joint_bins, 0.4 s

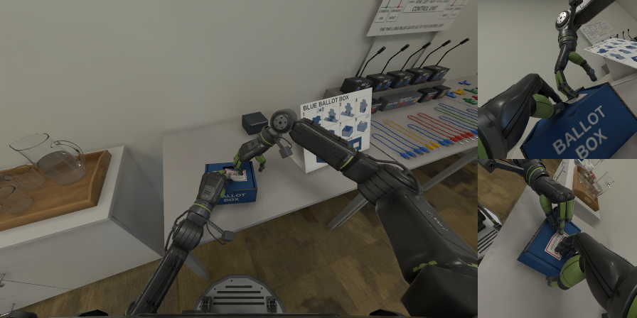R joints 68 27 -64 87 89 -78 -42, 484 -45 111, 3 -8 -100, -8 99 -8, 57, tips 15 10 124, 21 82 126, 4 82 125, -12 84 122, -27 86 109. L joints -10 11 -26 124 -23 -17 27, 451 39 112, 79 -31 -53, -49 20 -85, 0, tips 15 -40 125, 17 -51 126, 6 -45 62, -11 -43 56, -22 -42 51. Torso joints 360. Base. Head 0 46. Camera 100 -1 570, 69 0 -72, 0 -100 0

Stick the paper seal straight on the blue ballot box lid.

128 128 128 128 128 128 128 165 128 128 128 129 129 128 128 129 128 128 128 128 128 128 128 132 128 127 129 130 124 128 9 126 139 129 126 117 129 128 128 130 128 128 129 128 129 129 128 128 128 128 128 128
